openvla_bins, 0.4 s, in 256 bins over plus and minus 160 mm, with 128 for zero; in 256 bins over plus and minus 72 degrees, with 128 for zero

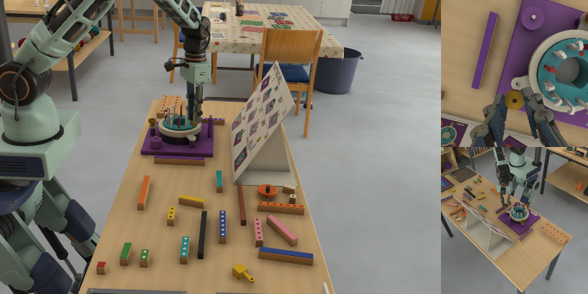R -85 -102 1383, -5 89 46, -52 -41 75, 25. Base. Camera 686, 4 -89 -46

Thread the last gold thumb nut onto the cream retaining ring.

123 142 140 131 76 101 31 128 128 128
